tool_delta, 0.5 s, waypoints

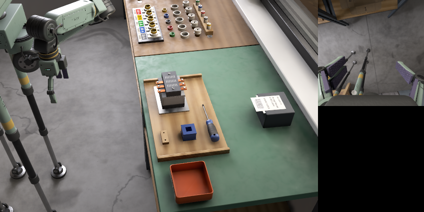R -361 814 941, 0 100 0, -2 0 -100, 120. Base. Camera 1012, -1 69 72, 100 1 0

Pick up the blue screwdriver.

R500500500 B537459531
